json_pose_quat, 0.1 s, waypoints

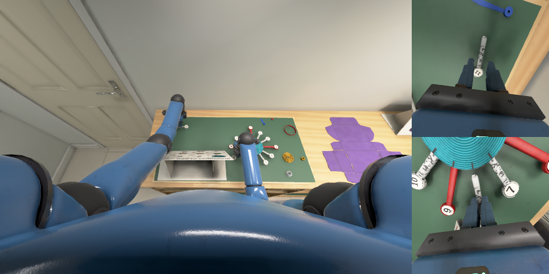R 408 -208 50, 2 -4 -100, -87 -49 0, 10. L 638 180 65, 0 10 -100, 100 3 0, 28. Base. Head 0 62. Camera 95 0 871, 47 0 -88, 0 -100 0
{"right": {"position": [0.408, -0.208, 0.050], "rotation": [0.014, 0.864, -0.503, 0.020], "gripper": 0.010}, "left": {"position": [0.638, 0.180, 0.065], "rotation": [0.035, -0.696, -0.716, -0.035], "gripper": 0.028}, "base": [0.000, 0.000, 0.000], "head": [0.000, 1.079]}

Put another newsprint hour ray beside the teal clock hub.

{"right": {"position": [0.408, -0.210, 0.048], "rotation": [0.017, 0.862, -0.506, 0.021], "gripper": 0.000}, "left": {"rotation": [0.033, -0.695, -0.717, -0.034]}, "head": [-0.011, 1.077]}
